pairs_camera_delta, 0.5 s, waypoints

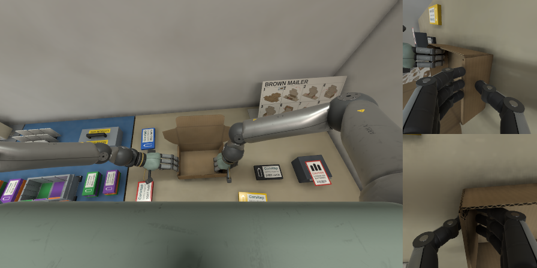R 111 157 806, -1 41 91, -100 5 -4, 13, tips 0 -15 141, 23 16 145, 0 16 145, -23 16 145. L -128 150 767, 77 28 57, -63 40 66, 16, tips 0 18 145, 23 -16 146, 0 -16 146, -23 -16 147. Base. Head 0 60. Camera 813, 0 -50 -87

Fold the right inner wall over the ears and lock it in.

R: position x=+3 y=+2 z=+7 rotation rx=+0.7 ry=-0.2 rz=+0.1 grip=-13 thumb thumb_x=+0 thumb_y=+12 thumb_z=-4 index index_x=+0 index_y=-10 index_z=-3 middle middle_x=+0 middle_y=-10 middle_z=-3 ring ring_x=+0 ring_y=-9 ring_z=-3 | L: position x=-3 y=+9 z=+11 rotation rx=-0.3 ry=-1.6 rz=+0.8 grip=-15 thumb thumb_x=+0 thumb_y=+0 thumb_z=+0 index index_x=+0 index_y=+15 index_z=-4 middle middle_x=+0 middle_y=+9 middle_z=-2 ring ring_x=+0 ring_y=+6 ring_z=-2 | base forward=+0 left=+0 turn_left=+0.0
